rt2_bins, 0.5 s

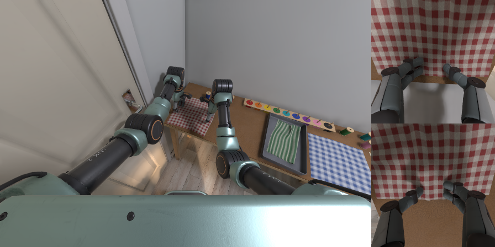R 566 -140 17, 6 8 -100, 91 -41 2, 39, tips 0 -28 145, 12 28 147, -12 28 146. L 642 40 17, 0 -2 -100, -91 41 -1, 40, tips 0 29 146, 12 -28 147, -12 -28 147. Base. Head 0 56. Camera 123 0 609, 56 0 -83, 0 -100 0

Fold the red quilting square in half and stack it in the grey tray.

0 128 128 128 128 128 128 217 128 137 127 128 120 127 128 121 127 128 128 127 129 127 128 212 128 122 128 128 134 128 128 134 128 128 128 128 128 128
